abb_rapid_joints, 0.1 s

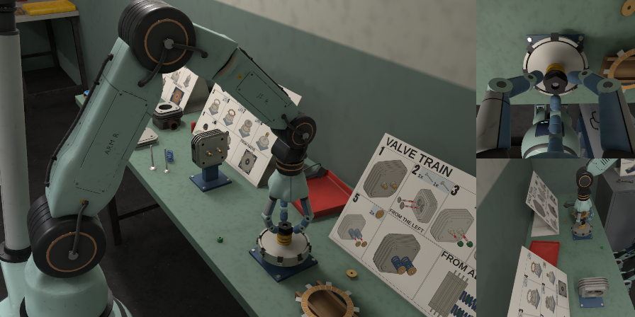R joints 5 16 110 1 45 115, 431 -36 106, 0 0 -100, -52 -86 0, 40, tips 0 -29 147, 24 14 146, -24 14 146. Torso joints 251. Base. Camera -111 -691 769, 46 73 -50, 85 -53 1
MoveAbsJ [4.8,16.3,110.0,1.2,45.0,115.4], vmax, fine, tool0;
g_MoveTo 40.3;
Set_thumb [0.0,-28.7,147.0];
Set_index [24.1,14.1,146.1];
Set_middle [-24.2,13.8,146.1];
Set_torso [250.6];
Set_base [0.0,0.0,0.0];

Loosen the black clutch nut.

MoveAbsJ [4.8,16.2,110.0,1.4,44.9,140.3], vmax, fine, tool0;
g_MoveTo 34.4;
Set_thumb [0.0,-22.7,147.0];
Set_index [20.1,12.1,147.1];
Set_middle [-20.2,11.9,147.1];
